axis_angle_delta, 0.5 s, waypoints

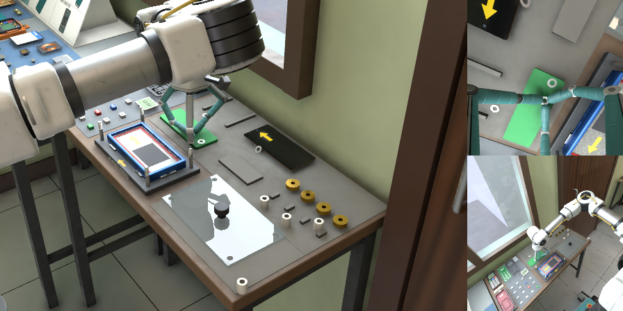R 548 89 -8, 0 0 -100, -100 0 0, 9, tips 0 -10 167, 10 6 168, -9 6 168. Base. Camera 42 -926 782, 42 69 -59, 86 -51 1

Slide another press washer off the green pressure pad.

position: 6.7 2.4 0.5; rotation: 0.00 -0.07 1.00 4.9; gripper: 0.0; thumb: 0.0 0.4 -0.2; index: -0.6 -0.4 -0.4; middle: 0.6 -0.4 -0.4
base: 0.0 0.0 0.0
